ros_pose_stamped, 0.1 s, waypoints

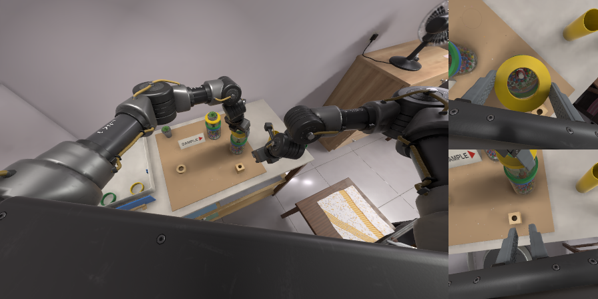R 468 -97 1032, 38 25 -89, 55 -83 0, 20. L 624 -11 991, 27 -16 -95, -51 -86 0, 85. Base. Head 7 57. Camera 120 6 1587, 54 7 -84, 12 -99 0
right_pose: {position: {x: 0.4678, y: -0.0968, z: 1.0324}, orientation: {x: -0.931, y: -0.281, z: -0.224, w: 0.068}}
right_gripper: {position: 0.0198}
left_pose: {position: {x: 0.6236, y: -0.0112, z: 0.9905}, orientation: {x: 0.953, y: -0.259, z: 0.154, w: 0.044}}
left_gripper: {position: 0.0853}
base: {forward: 0.0000, left: 0.0000, turn_left: 0.000}
head: {pan: 0.119, tilt: 0.999}

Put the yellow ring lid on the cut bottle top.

right_pose: {position: {x: 0.4677, y: -0.0953, z: 1.0326}, orientation: {x: -0.932, y: -0.282, z: -0.219, w: 0.065}}
left_pose: {position: {x: 0.6285, y: -0.0133, z: 0.9796}, orientation: {x: 0.951, y: -0.259, z: 0.165, w: 0.045}}
left_gripper: {position: 0.0785}
base: {forward: 0.0002, left: 0.0000, turn_left: 0.000}
head: {pan: 0.115, tilt: 0.998}
